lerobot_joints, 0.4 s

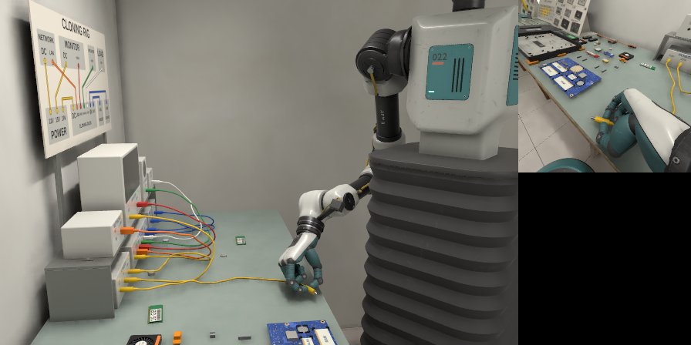R joints -36 8 120 23 -39 21, 272 -190 12, 14 49 -86, 96 -27 0, 0, tips 18 35 106, 19 55 108, 7 44 63, -10 42 57, -22 41 52. Torso joints 444. Base. Camera 959 319 470, -71 -68 -21, -69 72 0
{"j1.pos": -35.8, "j2.pos": 7.5, "j3.pos": 119.7, "j4.pos": 23.1, "j5.pos": -39.0, "j6.pos": 21.1, "grip.pos": 0, "thumb_x.pos": 18.2, "thumb_y.pos": 34.6, "thumb_z.pos": 105.9, "index_x.pos": 18.8, "index_y.pos": 55.1, "index_z.pos": 107.6, "middle_x.pos": 6.7, "middle_y.pos": 44.4, "middle_z.pos": 63.2, "ring_x.pos": -9.7, "ring_y.pos": 41.7, "ring_z.pos": 56.7, "little_x.pos": -21.7, "little_y.pos": 41.0, "little_z.pos": 51.6, "t1.pos": 443.8, "forward.pos": 0.0, "left.pos": 0.0, "turn_left.pos": 0.0}

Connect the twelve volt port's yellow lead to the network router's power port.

{"j1.pos": -36.4, "j2.pos": 14.3, "j3.pos": 121.2, "j4.pos": 2.8, "j5.pos": -37.2, "j6.pos": 56.2, "grip.pos": 0, "thumb_x.pos": 18.2, "thumb_y.pos": 39.6, "thumb_z.pos": 103.9, "index_x.pos": 19.9, "index_y.pos": 49.1, "index_z.pos": 104.7, "middle_x.pos": 6.7, "middle_y.pos": 44.3, "middle_z.pos": 62.9, "ring_x.pos": -10.7, "ring_y.pos": 43.0, "ring_z.pos": 55.5, "little_x.pos": -21.2, "little_y.pos": 40.8, "little_z.pos": 52.0, "t1.pos": 443.9, "forward.pos": 0.0, "left.pos": 0.0, "turn_left.pos": 0.0}
